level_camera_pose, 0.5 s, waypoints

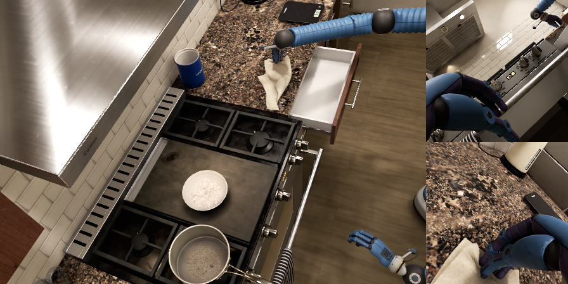R 80 1382 1516, -12 99 2, 6 -2 100, 0, tips 13 33 144, 24 43 142, 6 45 142, -11 42 138. L 306 1573 628, -62 56 54, 43 83 -37, 37, tips 15 -16 145, 23 -67 142, 6 -67 142, -11 -68 137. Camera 2310, -14 79 60, 99 17 0
R520845629488599502506498600000t500500500i500500500m500500500r500500500 L577893407438556554543583463037t500500500i500500500m500500500r500500500

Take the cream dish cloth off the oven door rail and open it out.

R520832625488599502506498600000t503520498i497491496m500493497 L577893407437556554543583464036t500499500i500501500
